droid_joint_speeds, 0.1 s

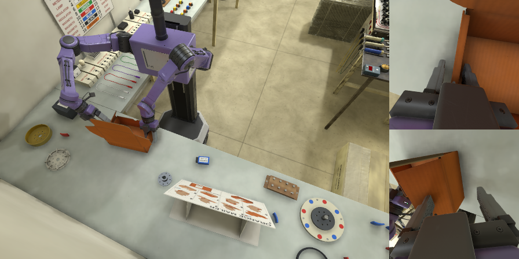R joints 112 52 62 93 -26 -78 45, 531 -181 112, -5 50 -87, 9 -86 -50, 88. L joints 136 -1 33 112 -73 -46 112, 502 88 25, 43 16 -89, 10 -99 -13, 36. Torso joints 713. Base. Camera 967 559 1105, -48 -21 -85, -35 94 -3

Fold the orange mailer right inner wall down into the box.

[-0.04, -0.19, -0.04, 0.09, -0.20, 0.27, 0.11, 0.21, 0.00, 0.00, 0.00, 0.00, 0.00, 0.00, 0.00, 0.61, 0.000, 0.000, 0.000, 0.00]
